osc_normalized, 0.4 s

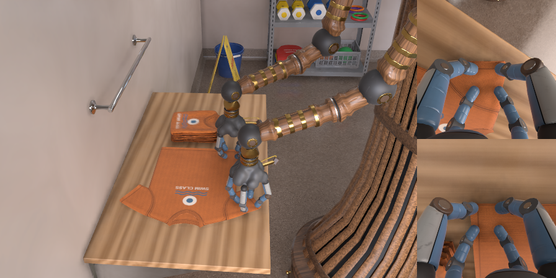R 541 -235 19, 0 0 -100, 88 48 0, 49, tips 0 -34 179, 35 0 179, 0 35 179, -35 0 179. L 556 69 19, 0 0 -100, -86 51 0, 49, tips 0 35 179, 35 0 179, 0 -34 179, -35 0 179. Base. Camera 886 1146 1080, -15 -81 -57, -98 20 -3

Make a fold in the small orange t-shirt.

[0.004, 0.010, 0.008, 0.000, 0.000, 0.000, 0.62, 0.000, 0.053, 0.003, -0.037, 0.001, -0.004, 0.000, -0.045, -0.005, 0.037, 0.000, -0.003, 0.002, -0.010, 0.000, 0.000, 0.000, 0.000, 0.60, 0.000, -0.031, -0.004, -0.039, 0.000, -0.001, -0.001, 0.036, -0.001, 0.026, 0.000, -0.003, 0.000, 0.000, 0.000]
